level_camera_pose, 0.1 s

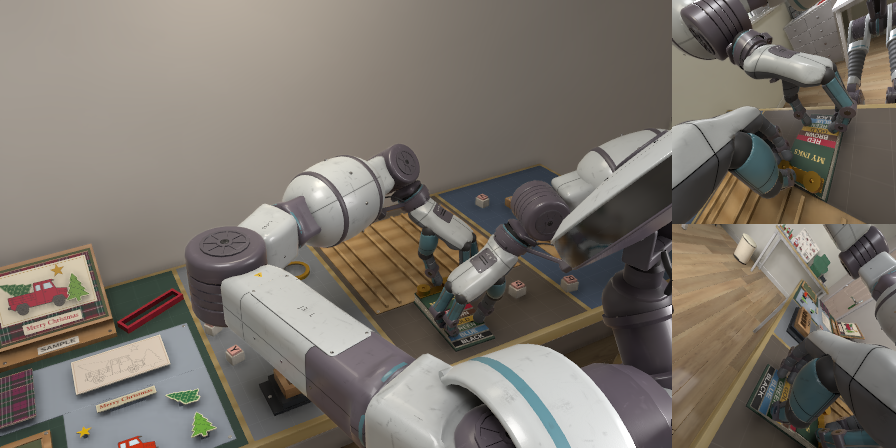R 199 787 959, -10 97 22, -92 -1 -39, 40, tips 22 27 153, 34 88 155, 10 88 154. L 182 772 1071, 2 100 1, -94 1 34, 14, tips 25 -39 152, 33 -73 153, 8 -76 153. Base. Camera 819, -3 51 86, 100 5 0
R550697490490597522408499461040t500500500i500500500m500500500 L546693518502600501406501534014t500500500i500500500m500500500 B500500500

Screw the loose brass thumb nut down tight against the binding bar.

R550699490491597522408500461040t501501501i500501500 L546693518501600499427501568000t497486496i500502500m500506498
